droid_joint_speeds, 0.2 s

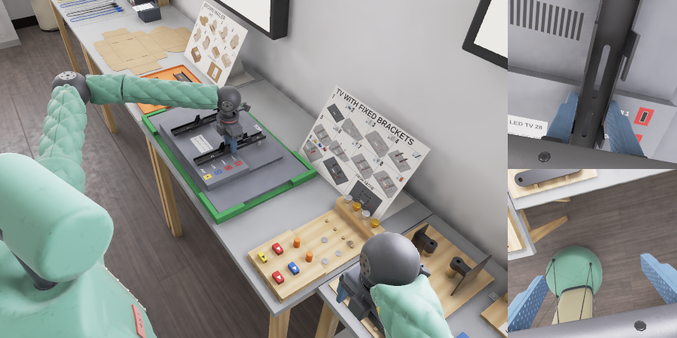R joints 103 68 -80 134 -71 103 -112, 519 -293 290, 0 0 -100, 0 -100 0, 110. L joints 99 75 -103 110 90 -84 34, 683 509 77, 0 0 -100, 0 -100 0, 34. Torso joints 577. Camera 161 -462 1019, 39 61 -69, 84 -54 0

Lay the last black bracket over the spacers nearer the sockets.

[0.00, 0.00, 0.00, 0.00, 0.00, 0.00, 0.00, 0.00, -0.01, 0.00, 0.00, 0.00, 0.00, 0.00, 0.00, 0.56, 0.000]
